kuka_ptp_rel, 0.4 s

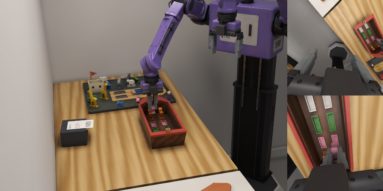R joints 119 -12 -4 74 27 -53 -35, 591 -180 931, 0 0 -100, 76 -65 0, 15. L joints 146 0 13 64 23 -99 42, 586 175 1246, 0 0 -100, 0 -100 0, 94. Torso joints 828. Base. Camera 1914 874 1739, -70 -59 -41, -62 78 -4

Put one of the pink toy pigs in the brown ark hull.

R: PTP_REL {A1 -2.58, A2 0.15, A3 -0.29, A4 -1.28, A5 -0.42, A6 1.52, A7 -0.52}
R: GRIP(0.2)
L: PTP_REL {A1 0.01, A2 -0.08, A3 0.03, A4 -0.04, A5 0.04, A6 -0.05, A7 0.09}
